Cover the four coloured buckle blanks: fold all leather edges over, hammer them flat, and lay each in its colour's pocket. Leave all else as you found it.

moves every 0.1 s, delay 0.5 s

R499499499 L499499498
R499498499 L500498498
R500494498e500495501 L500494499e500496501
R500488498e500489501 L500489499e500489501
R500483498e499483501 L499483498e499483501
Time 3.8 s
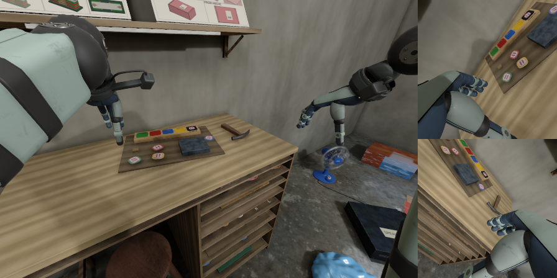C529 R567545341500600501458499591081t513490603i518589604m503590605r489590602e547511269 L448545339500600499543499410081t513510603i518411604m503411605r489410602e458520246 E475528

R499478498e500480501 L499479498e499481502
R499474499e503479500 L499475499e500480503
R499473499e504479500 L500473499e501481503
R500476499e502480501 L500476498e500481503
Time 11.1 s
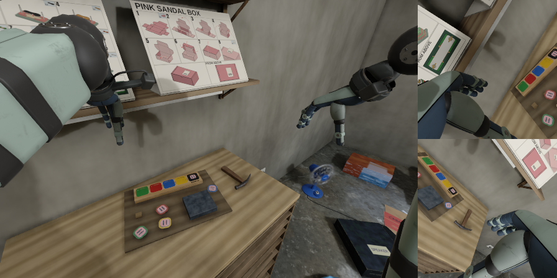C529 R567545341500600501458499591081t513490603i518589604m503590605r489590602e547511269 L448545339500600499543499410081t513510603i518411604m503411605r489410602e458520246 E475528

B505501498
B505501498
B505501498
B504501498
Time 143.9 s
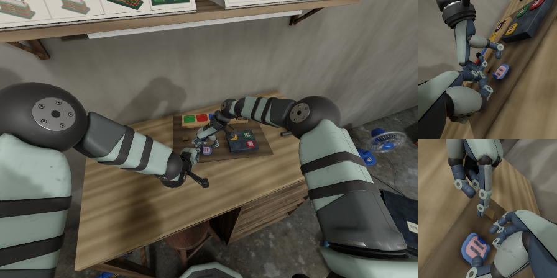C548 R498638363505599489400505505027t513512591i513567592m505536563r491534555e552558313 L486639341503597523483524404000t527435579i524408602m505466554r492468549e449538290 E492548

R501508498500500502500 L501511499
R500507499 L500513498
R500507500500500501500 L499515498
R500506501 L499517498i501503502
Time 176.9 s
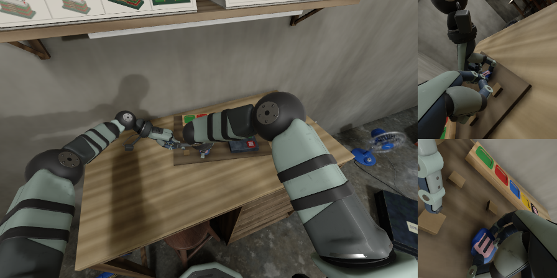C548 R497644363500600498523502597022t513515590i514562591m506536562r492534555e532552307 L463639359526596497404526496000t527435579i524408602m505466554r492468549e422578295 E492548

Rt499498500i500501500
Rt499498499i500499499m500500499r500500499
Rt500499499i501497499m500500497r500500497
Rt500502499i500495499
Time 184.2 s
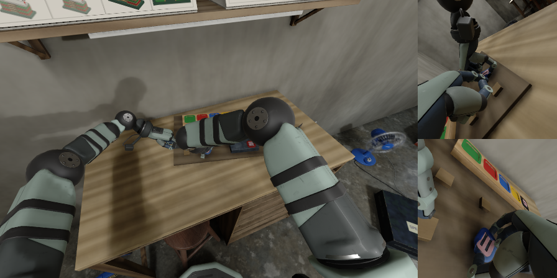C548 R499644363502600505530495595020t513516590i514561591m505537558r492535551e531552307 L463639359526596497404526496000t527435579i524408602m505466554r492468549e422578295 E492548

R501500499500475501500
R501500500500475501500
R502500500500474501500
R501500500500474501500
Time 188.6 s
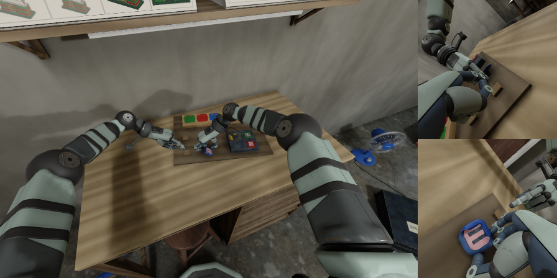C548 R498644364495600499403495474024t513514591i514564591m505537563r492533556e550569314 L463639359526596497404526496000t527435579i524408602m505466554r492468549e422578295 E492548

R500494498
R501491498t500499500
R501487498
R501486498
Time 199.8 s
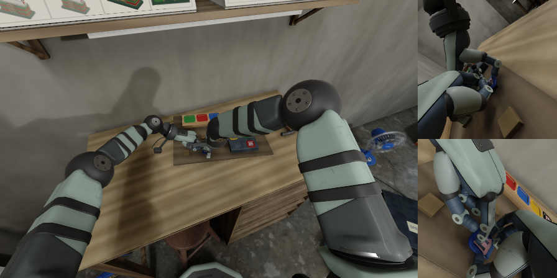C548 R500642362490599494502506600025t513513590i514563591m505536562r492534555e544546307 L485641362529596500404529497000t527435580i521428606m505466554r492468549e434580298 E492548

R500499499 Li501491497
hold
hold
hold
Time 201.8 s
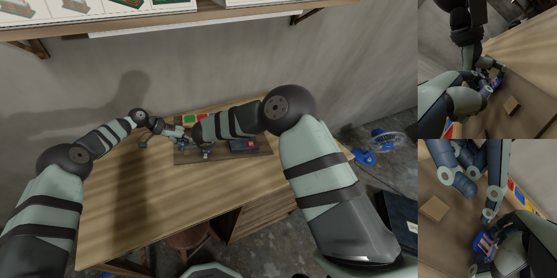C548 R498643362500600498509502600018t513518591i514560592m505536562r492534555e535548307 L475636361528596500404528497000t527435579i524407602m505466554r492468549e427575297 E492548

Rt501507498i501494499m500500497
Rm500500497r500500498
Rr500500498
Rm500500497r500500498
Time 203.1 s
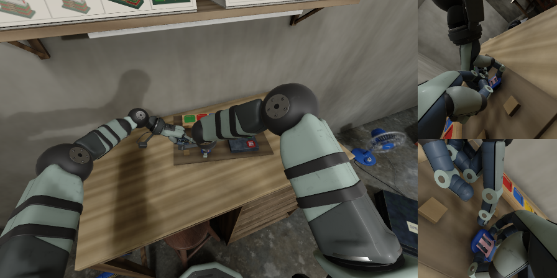C548 R498642362500600498507502600017t514518591i514559591m505537554r492534549e536546306 L475636361528596500404528497000t527435579i524407602m505466554r492468549e427575297 E492548

R500498500500471501500 L494500497
R501499500500472501500 L494499497
R501499499500472501500 L495499497
R500499499500472501500 L495500498
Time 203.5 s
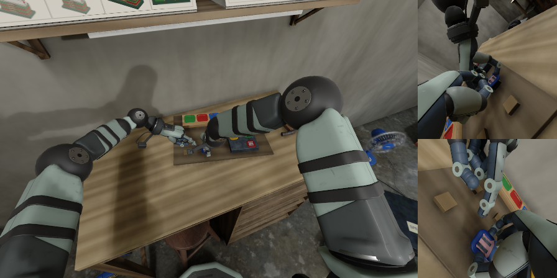C548 R498641362501600499468502595018t514518591i514559591m505538553r492536548e546544307 L473636361528596501404528497000t527435579i524407602m505466554r492468549e426576297 E492548

R501499499500472500500 L495500498
R501498499500472500500 L495500498
R500498499500472501500 L496499497
R501499499499472501500 L496499497
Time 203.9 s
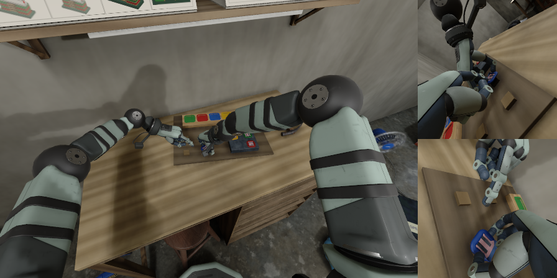C548 R498641362502600499433502574018t514518591i514558591m505538553r492536548e552545308 L471636361528596501404528497000t527435579i524407602m505466554r492468549e425576296 E492548

R501499499499472500500 L496499498
R500499499500474500500 L496500498
R500499499500484500500
hold
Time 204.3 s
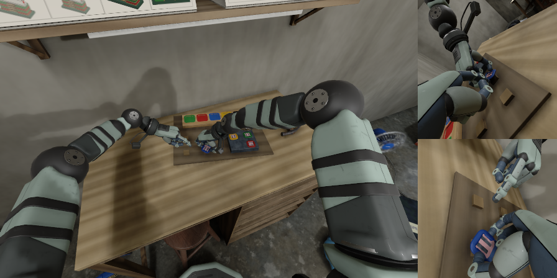C548 R498640362502600500407502536018t514518591i514558591m505538553r492536548e554549309 L469637360528596500404528497000t527435579i524407602m505466554r492468549e424577296 E492548

hold
hold
hold
R501503500500505500500
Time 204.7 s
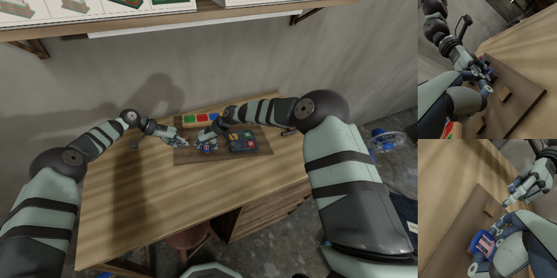C548 R498640363502600500400502503018t514518591i514558591m505538553r492536548e552555311 L467637360528596500404528497000t527435579i524407602m505466554r492468549e423577296 E492548

R502507501500508500500
R502508500500506500500
R501507499
hold
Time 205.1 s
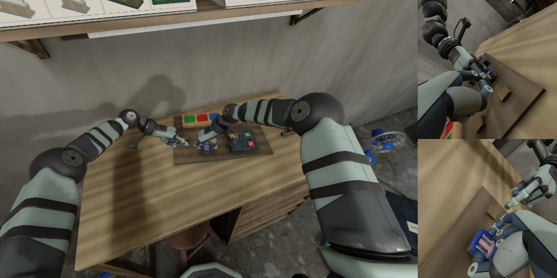C548 R498640362502600500400502502018t514518591i514558591m505538553r492536548e552555311 L467637361528596500404528497000t527435579i524407602m505466554r492468549e423577296 E492548

Rt500504498i500496500
Rt500501500i500498500
Rt500499500i500500499
Ri500500499
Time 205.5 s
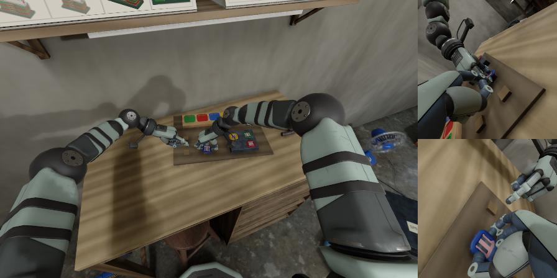C548 R499643363502600499400502509018t514518591i514558591m505538553r492536548e552556312 L467637360528596500404528497000t527435579i524407602m505466554r492468549e423577296 E492548

Rt500498500i500501500
R501502498
Rt500496500i500503500
Rt498493500i499508500m500499503r500499502
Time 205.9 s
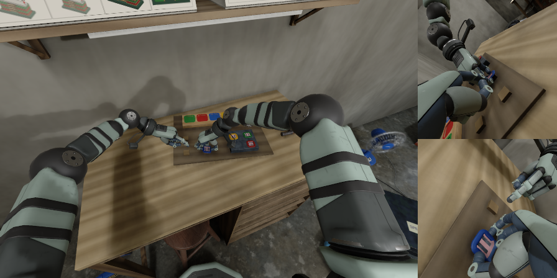C548 R499643363502600500400502509018t514518591i514559591m505538553r492536548e552556312 L467637361528596501404528497000t527435579i524407602m505466554r492468549e423577296 E492548

Rt499490501i499511501m500499506r500499504
Rt499492503i499510504m500499506r500499505
Rt500496503i499505503m500500505r500499505
Rm500500504r500499504
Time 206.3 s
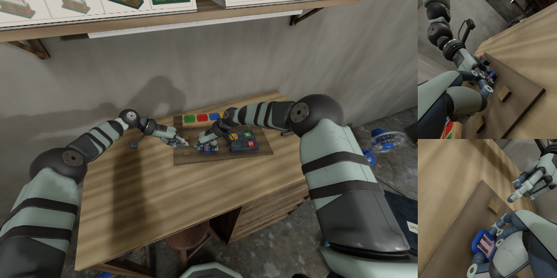C548 R499644363502600499400502509021t514516591i514561591m505538553r492536548e552556312 L467637361528596500404528497000t527435579i524407602m505466554r492468549e424577296 E492548

hold
hold
R500495499r500500501 L503499498
R500490499 L505500498
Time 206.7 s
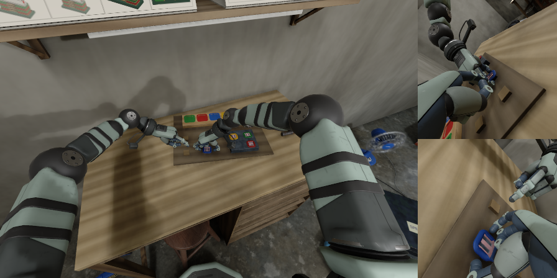C548 R499644363502600499400502509035t512506593i513572594m505536559r492534552e552556312 L467637360528596500404528497000t527435579i524407602m505466554r492468549e423577296 E492548

R501485499 L507500498
R501484499500502500500 L507500498
R501489499500512501500 L508500498
R500496499499523501500 L508500499
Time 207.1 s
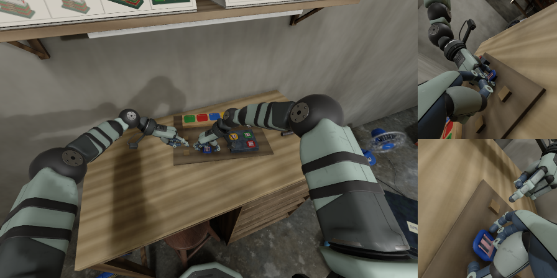C548 R499644363502600499400502509036t512506594i512572594m505536562r492533555e552556312 L467637361528596500404528497000t527435579i524407602m505466554r492468549e424577296 E492548

R501499499499528501500e509492497 L508500499
R501500499499529501500 L507500499
R501500499499529501500 L507500499
R500500498499529501500 L507500499
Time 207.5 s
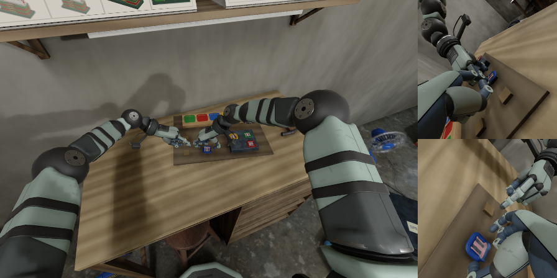C548 R499638363502600499401502512036t512506594i512572594m505536562r492534556e554551310 L469637361528596500404528497000t527435579i524407602m505466554r492468549e425577296 E492548

R501500498499529501500 L507500498
R501500498499529501500 L506500498
R501500499499529501500 L506500498
R500499499499529501500 L506501499
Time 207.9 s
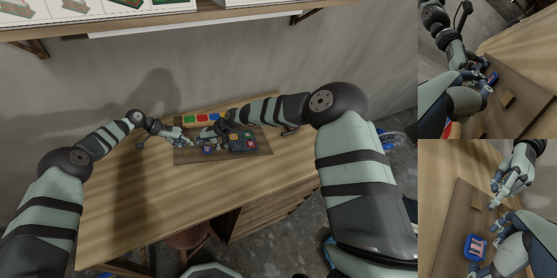C548 R499638363499600497414501551036t512506594i512572594m505536562r492534556e557547308 L472638361528596500404528497000t527435579i524407602m505466554r492468549e427578297 E492548

R501500499499529501500 L505501499
R500500498499528501500 L505500498
R501500499499529502500 L505499498
R501500499499527501500 L505499498
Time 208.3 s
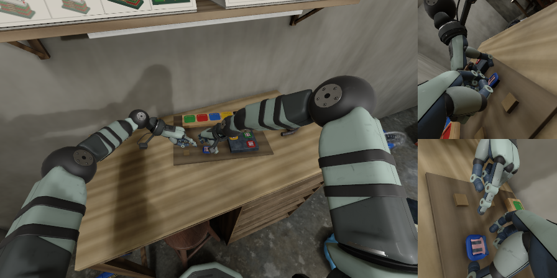C548 R499638363495600496443500582036t512506594i512572594m505536562r492534556e554544307 L475638362528596500404528497000t527435579i524407602m505466554r492468549e428578297 E492548

R500500499500517501500
hold
R501499499500501500500
hold
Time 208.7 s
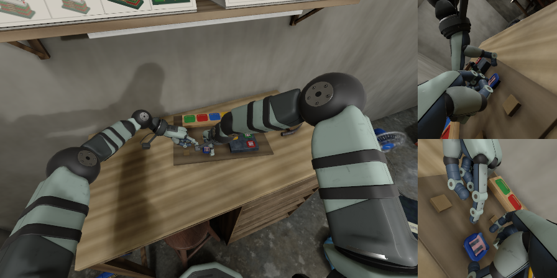C548 R499639363492600497481501598036t512506594i512572594m505536562r492534556e548543307 L477639362528596500404528497000t527435579i524407602m505466554r492468549e430579298 E492548

hold
hold
hold
L500499498
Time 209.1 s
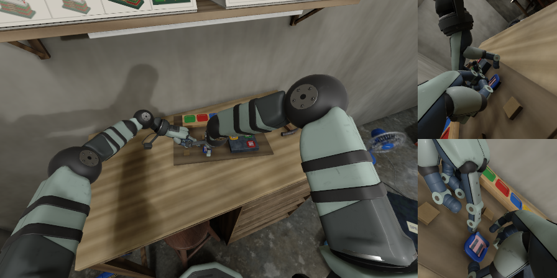C548 R500639363490599499502501600036t512506594i512572594m505536562r492534556e544543307 L478639362528596500404528497000t527435579i524407602m505466554r492468549e430579298 E492548

hold
L500499498
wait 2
R500502498500501500500 L507503498
R500505498500502500500 L514507499
R500507498500502500500 L518509499
R500507499500502500500 L517509499
R500507499499501500500 L512509498
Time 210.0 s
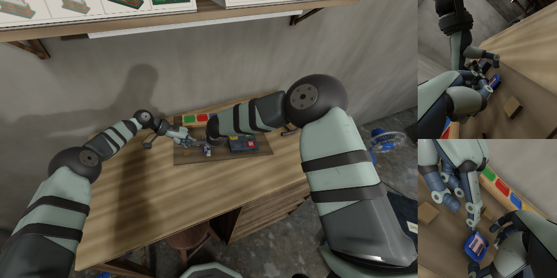C548 R500639363490599499502502600036t512506594i512572594m505536562r492534556e544543307 L478639362528596500404528497000t527435579i524407602m505466554r492468549e430579298 E492548

R500507500498501500500 L506509498
R501507499 L501509498
R501507499500500500500 L499508497
R500506499 L499508497
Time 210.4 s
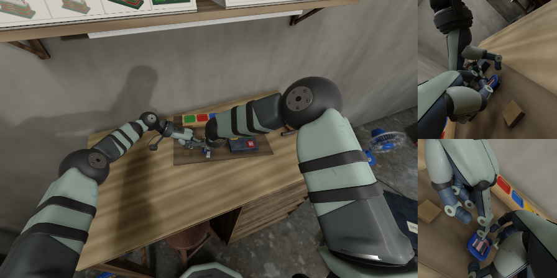C548 R499641363490599499504502600036t512506594i512572594m505536562r492534556e543545307 L484643362528596500404528497000t527435579i524407602m505466554r492468549e434582298 E492548

R500506498i500501501 L500511497
R500506498
Rt501503497i501496498 Li501504502
Rt501507496i501493498 L502507498i501506503
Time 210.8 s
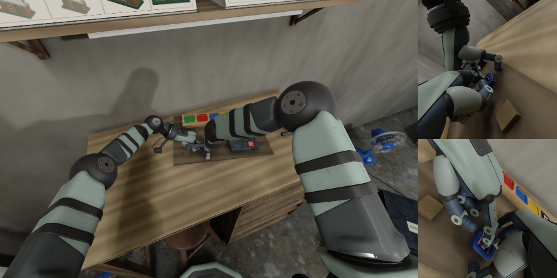C548 R499644363490599497505503600036t512506594i512572594m505536562r492534556e542547308 L485646363528596501404528497000t527435579i524405601m505466554r492468549e436586298 E492548

Rt501510497i501489499 Li501508504
Rt501506499i501494500 Li500509504
Rt501504500i501495501 L503506496500500503500
Rt501503500i501495500 Li499511505
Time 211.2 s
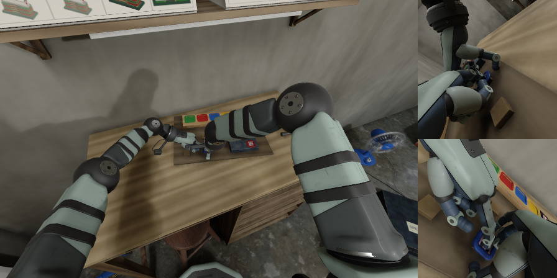C548 R499645364490599499505502600035t512506593i512572593m505536562r492534556e542548309 L485648363530595501405530497000t527435579i524401599m505466554r492468549e437589299 E492548

Rt500502500 L502506497i499512505
Ri500495500 Li500513505
R501503498t499498500i500499500
Rt500501499i501496499m500500499r500500499 Li499514505
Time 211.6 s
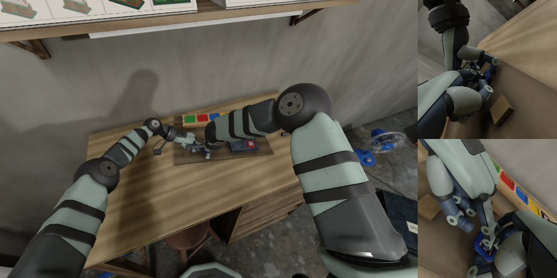C548 R499645364490599498505502600024t514515591i513566591m505536562r492534556e542548309 L485648363531595501405531497000t527435579i525401599m505466554r492468549e436589298 E492548

Rt500505498i501493498m500500497r500500497 Li499515506
Rt500507498i501491498 Li499516506
R501501497500500500500t501507499i501491499m500500497e503503502 Li499517506
R501499497501500500500t501508499i501493499m500500497r500500498 Li498518506
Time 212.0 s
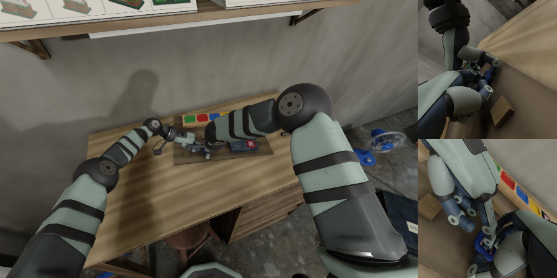C548 R499645364490599498505502600022t513516591i514564591m505536562r492534556e542548309 L485647363531595502405531497000t527435579i525402599m505466554r492468549e436589298 E492548

R501498497502500500500i501493499r500500498 Li498519506
R500497498i501492498m500500497r500500498 Li498519506
R500496499t500507498i501491498r500500498 Li498520506
R500496499i501490497m500500498r500500498 Li498520506
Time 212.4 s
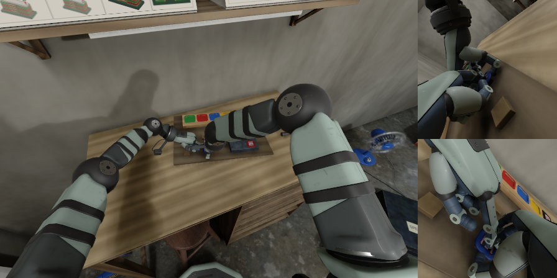C548 R500646363490599498505502600016t514519590i514560590m505537559r492534553e542549309 L485648363531595502405531497000t527435579i525403600m505466554r492468549e436589298 E492548

R501495499t500505498i501491497m500500498r500500498 Li498521506
R501494499498500500500t500504498i501492497r500501498 Li497522506
R500494500497500500500t500502499i501494498m500501498
R500494500497500501500t500500499i501495498m500501499 Li497523505
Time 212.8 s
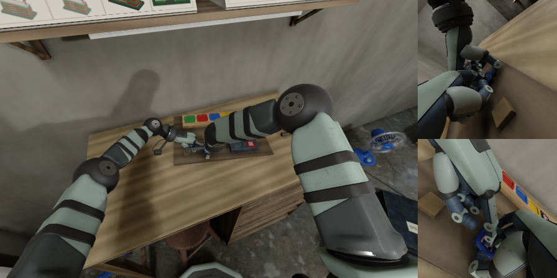C548 R499645363490600499505501600015t514521590i514561592m505537555r492534550e542549309 L485647363531595502405531497000t527435579i525404601m505466554r492468549e436589298 E492548

R500494500498500501500t500499500i501496498m500501501r500501500 Li497523505
R500494501497500501500t500499500m500500502r500501501
R500495501496500500500m500499503r500500502 Li496523505
R500495501496500500500i500495498m500499503r500499503
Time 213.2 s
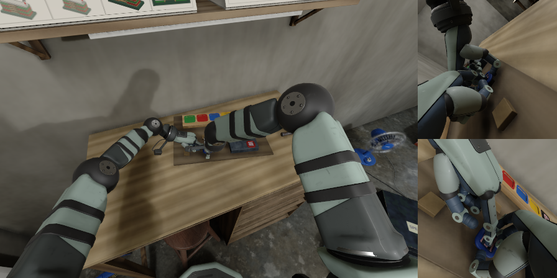C548 R500645362490599496505504600015t514521590i514560592m505537554r492534548e543548309 L486647363531595501405531497000t527435579i525405601m505466554r492468549e436589298 E492548

R499496500496500500500m500499503r500499503
R500496500496500501500t501503499i501493497
Rt501500500i500498499m500500505r500500505 Li497523505
R500498499498499500500t500499500m500500505
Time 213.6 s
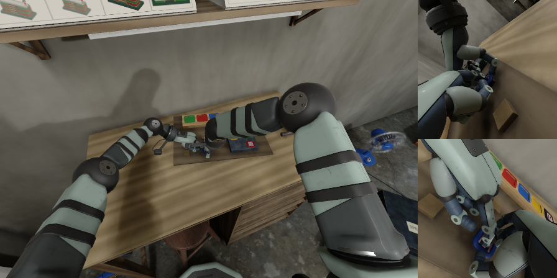C548 R499644363490599490505511599017t514519590i514562593m505537555r492535549e543548309 L486647363531595502405531497000t527435579i524407601m505466554r492468549e436589298 E492548

R499499499i500499500
Rr500500501 Li497524505
R500501500503500500500
R500502499508500500500i501497499
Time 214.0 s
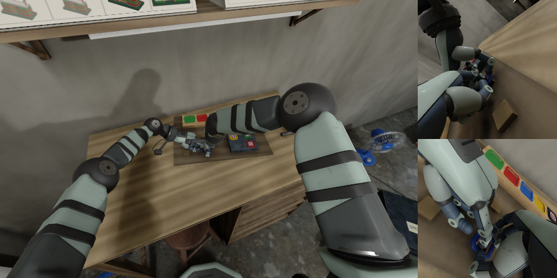C548 R499643363489598485505515599015t514521590i514560592m505536560r492534554e544548309 L486647363531595502405531497000t527435579i524407601m505466554r492468549e436589298 E492548

R500501499509500500500
R500501499506500500500i501497499 Li498524504
R500499499t500496500i500501499 L498501498
R500497499t499494500i499504499 L498484498
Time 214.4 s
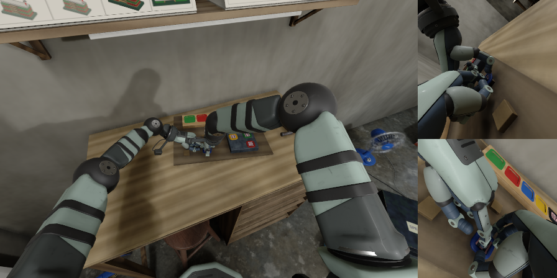C548 R499643363489599487505513599017t514519590i514561592m505536562r492534556e543548309 L486647363531595502405531497000t527435579i524407602m505466554r492468549e436589299 E492548

R500494500i499505499 L495474498i498522504
R500491499 L492474498i498515501
R500489498i500502500 L484481496i501488499
R500488498i500501501 L471490494i502482497
